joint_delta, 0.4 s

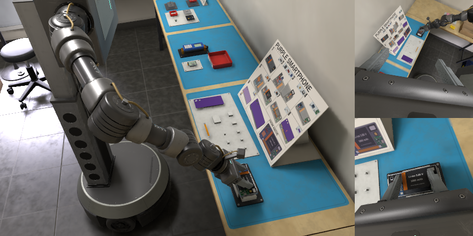R joints 77 63 -120 82 -5 -7 -84, 614 -515 49, 67 12 -73, 18 -98 0, 60. L joints 127 37 -60 127 -72 21 -40, 395 69 603, 38 -65 -66, -89 -46 -6, 110. Torso joints 815. Base. Camera 459 -1164 958, -6 72 -69, 100 1 -7

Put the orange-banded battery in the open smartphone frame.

R487493501485513512499498 B500500500
